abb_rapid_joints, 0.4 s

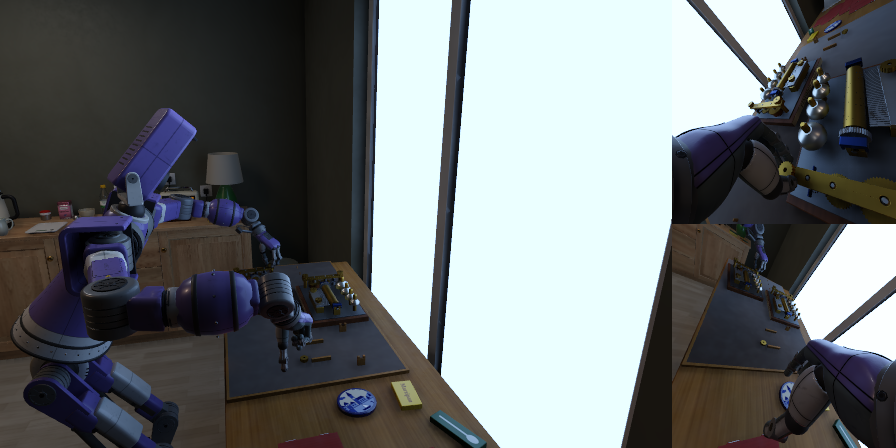R joints 116 82 -88 83 122 -71 -63, 471 -430 206, 0 0 -100, 54 84 0, 47, tips 15 4 124, 15 89 126, 7 43 74, -10 40 66. L joints 96 74 -83 71 121 -51 -62, 525 458 97, 3 4 -100, -74 67 0, 18, tips 16 -30 124, 24 -61 126, 6 -63 125, -10 -43 56. Torso joints 419. Base. Camera 341 -1270 748, 26 93 -27, 96 -27 0
T_ROB_R: MoveAbsJ [115.5,82.3,-88.3,82.7,121.8,-70.8,-62.6], vmax, fine, tool0;
T_ROB_R: g_MoveTo 47.3;
T_ROB_R: Set_thumb [15.0,4.0,124.3];
T_ROB_R: Set_index [15.1,89.3,125.6];
T_ROB_R: Set_middle [6.5,43.3,74.1];
T_ROB_R: Set_ring [-9.9,40.2,65.7];
T_ROB_L: MoveAbsJ [96.0,74.1,-82.9,70.5,120.6,-50.9,-61.7], vmax, fine, tool0;
T_ROB_L: g_MoveTo 17.7;
T_ROB_L: Set_thumb [16.4,-29.5,124.1];
T_ROB_L: Set_index [24.3,-61.4,125.6];
T_ROB_L: Set_middle [6.2,-63.1,125.0];
T_ROB_L: Set_ring [-9.9,-42.8,55.9];
Set_torso [418.8];
Set_base [0.0,0.0,0.0];

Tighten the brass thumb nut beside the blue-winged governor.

T_ROB_R: MoveAbsJ [115.5,82.3,-88.3,82.6,121.8,-70.8,-62.6], vmax, fine, tool0;
T_ROB_R: g_MoveTo 47.2;
T_ROB_R: Set_thumb [14.9,4.6,124.2];
T_ROB_R: Set_index [15.2,89.5,125.6];
T_ROB_R: Set_middle [6.6,43.3,74.2];
T_ROB_R: Set_ring [-9.9,40.2,65.8];
T_ROB_L: MoveAbsJ [96.1,73.6,-82.8,69.7,120.7,-51.7,-62.3], vmax, fine, tool0;
T_ROB_L: g_MoveTo 3.5;
T_ROB_L: Set_thumb [16.3,-32.6,124.1];
T_ROB_L: Set_index [24.3,-60.2,125.5];
T_ROB_L: Set_middle [6.2,-62.1,125.0];
T_ROB_L: Set_ring [-9.9,-42.0,56.3];
